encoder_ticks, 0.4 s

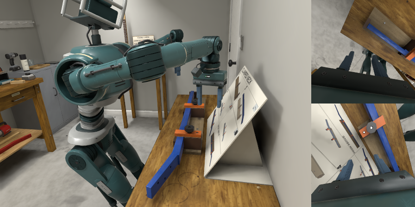R joints 106 29 -98 89 -76 91 -9, 489 -117 1048, 0 0 -100, -93 37 0, 62. L joints 85 81 -65 122 -79 108 -121, 337 352 1062, -1 0 -100, 27 -96 0, 53. Torso joints 397. Base. Camera 437 -882 1338, -18 92 -35, 98 17 -7
3260,2381,932,3065,1186,3079,1943,62,3020,2970,1309,3441,1151,3276,668,53,397,0,0,2048

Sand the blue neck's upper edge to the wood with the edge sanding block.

3260,2379,932,3064,1186,3079,1944,62,3019,2971,1309,3440,1151,3276,666,53,397,5,56,2052
